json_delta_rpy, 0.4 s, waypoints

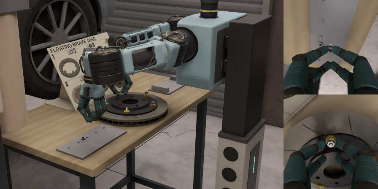R 482 -37 914, -8 6 -99, -55 -84 0, 19, tips 19 -18 131, 19 18 131, -19 18 131, -19 -17 131. L 341 327 950, -1 10 -99, -99 -14 0, 6, tips 19 10 129, 19 -12 130, -19 -5 128, -19 5 128. Base. Camera -565 1375 1546, 52 -78 -35, -84 -55 0

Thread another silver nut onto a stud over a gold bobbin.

{"right": {"position": {"x": -2.0, "y": -16.5, "z": -0.6}, "rotation": {"roll": 0.0, "pitch": 0.1, "yaw": 57.4}, "thumb": {"thumb_x": 0.0, "thumb_y": -0.2, "thumb_z": 0.1}, "index": {"index_x": 0.0, "index_y": 0.1, "index_z": -0.1}, "middle": {"middle_x": 0.0, "middle_y": 0.8, "middle_z": 0.2}, "ring": {"ring_x": 0.0, "ring_y": -1.1, "ring_z": 0.0}}, "left": {"position": {"x": -9.7, "y": -134.7, "z": 3.2}, "rotation": {"roll": -0.2, "pitch": 0.2, "yaw": 40.3}, "grip": 0.00, "thumb": {"thumb_x": 0.0, "thumb_y": -23.0, "thumb_z": -13.0}, "index": {"index_x": 0.0, "index_y": 37.9, "index_z": -26.0}, "middle": {"middle_x": 0.0, "middle_y": 29.9, "middle_z": -22.1}, "ring": {"ring_x": 0.0, "ring_y": -30.8, "ring_z": -23.0}}, "base": {"forward": -0.1, "left": -0.1, "turn_left": 0.0}}
